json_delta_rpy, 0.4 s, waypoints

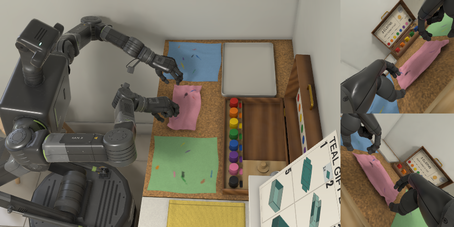R 486 101 59, 33 0 -94, 87 38 31, 40, tips 16 17 125, 24 72 125, 6 72 126, -10 40 66, -21 40 60. L 485 293 57, 33 0 -94, -91 28 -31, 40, tips 16 -17 125, 23 -72 125, 7 -73 125, -10 -40 66, -21 -39 60. Base. Camera 713 -1015 1433, -12 63 -77, 99 10 -8

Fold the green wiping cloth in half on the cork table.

{"right": {"position": {"x": 19.7, "y": -14.7, "z": 61.8}, "rotation": {"roll": 0.2, "pitch": 11.2, "yaw": 0.0}, "grip": 0.37, "thumb": {"thumb_x": -1.0, "thumb_y": 3.4, "thumb_z": -0.3}, "index": {"index_x": 0.0, "index_y": 0.1, "index_z": 0.0}, "ring": {"ring_x": 0.0, "ring_y": -0.1, "ring_z": -0.1}, "little": {"little_x": 0.2, "little_y": 0.0, "little_z": 0.1}}, "left": {"position": {"x": 19.4, "y": -5.6, "z": 62.0}, "rotation": {"roll": -0.3, "pitch": 11.6, "yaw": -0.2}, "grip": 0.38, "thumb": {"thumb_x": -0.8, "thumb_y": -3.9, "thumb_z": -0.2}, "index": {"index_x": 0.1, "index_y": -0.5, "index_z": -0.6}, "middle": {"middle_x": 0.0, "middle_y": -0.1, "middle_z": 0.0}, "ring": {"ring_x": -0.1, "ring_y": -0.5, "ring_z": -0.3}, "little": {"little_x": 0.3, "little_y": 0.1, "little_z": 0.1}}, "base": {"forward": 0.1, "left": 0.0, "turn_left": 0.0}}
